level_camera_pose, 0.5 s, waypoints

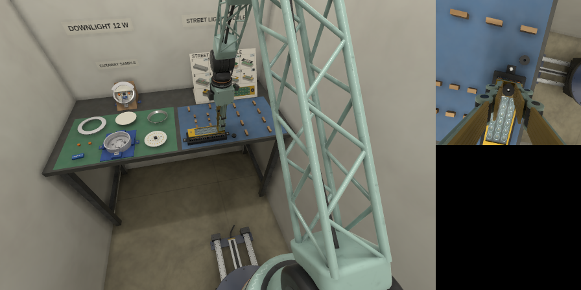R 16 676 755, 0 100 0, 28 0 -96, 24. Camera 755, 0 74 67, 100 0 0
R504669439500600500528500404024

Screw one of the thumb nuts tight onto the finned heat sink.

R504669439500600500451500413014
